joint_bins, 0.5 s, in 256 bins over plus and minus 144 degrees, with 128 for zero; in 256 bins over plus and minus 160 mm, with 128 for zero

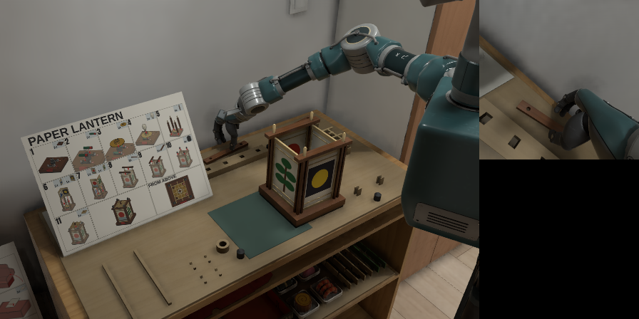R joints 85 41 -119 68 57 -39 74, 691 -304 49, 0 0 -100, 94 -35 0, 34, tips 15 22 125, 23 71 126, 6 71 125, -10 40 66, -22 39 60. Torso joints 700. Base. Camera 49 780 881, 39 -71 -58, -88 -48 0

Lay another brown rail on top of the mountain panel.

127 127 126 126 128 129 130 91 128 128 128 128 128 128 128 128 128 128 128 128 128 128 128 127 128 128 128
